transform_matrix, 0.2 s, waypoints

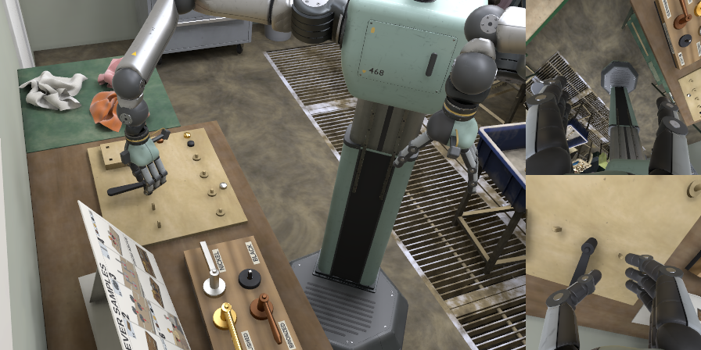R 347 -585 107, 0 7 -100, 37 93 6, 35, tips 0 -27 145, 23 26 146, 0 26 147, -23 25 147. L 394 116 428, 0 0 -100, 0 -100 0, 126, tips 0 76 145, 23 -74 147, 0 -74 147, -23 -74 147. Base. Camera 1307 -10 1160, -71 -18 -68, -31 95 6
right matrix: -0.929 0.371 -0.002 0.347 0.370 0.926 0.069 -0.585 0.027 0.064 -0.998 0.107; gripper: 0.035; thumb: 0.000 -0.027 0.145; index: 0.023 0.026 0.146; middle: 0.000 0.026 0.147; ring: -0.023 0.025 0.147
left matrix: 1.000 0.000 -0.002 0.394 0.000 -1.000 0.001 0.116 -0.002 -0.001 -1.000 0.428; gripper: 0.126; thumb: 0.000 0.076 0.145; index: 0.023 -0.074 0.147; middle: 0.000 -0.074 0.147; ring: -0.023 -0.074 0.147
base: 0.000 0.000 0.000

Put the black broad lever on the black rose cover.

right matrix: -0.629 0.777 -0.005 0.322 0.775 0.627 0.080 -0.619 0.065 0.046 -0.997 0.098; ring: -0.023 0.026 0.147
left matrix: 1.000 0.000 -0.001 0.394 0.000 -1.000 0.000 0.116 -0.001 0.000 -1.000 0.428
